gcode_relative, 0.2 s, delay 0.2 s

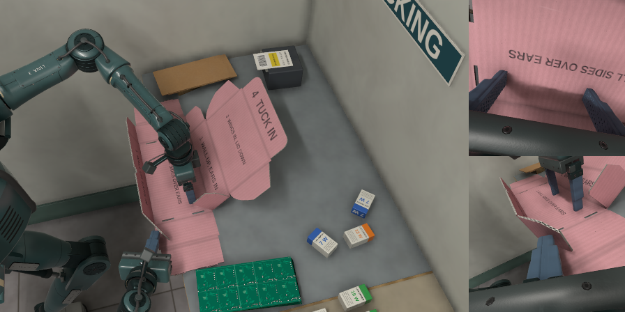R 392 -58 795, 33 89 -30, 94 -35 0, 0. L 507 96 765, 7 0 -100, 2 100 0, 105. Base. Camera 438 -626 1821, 16 58 -80, 96 -28 -1

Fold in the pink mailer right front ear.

T1 G91 G1 X11.6 Y19.6 Z2.7 A-1.8 B0.1 C4.7 S0.4
T2 G91 G1 X0.0 Y0.0 Z0.0 A0.0 B0.0 C0.0 S105.0
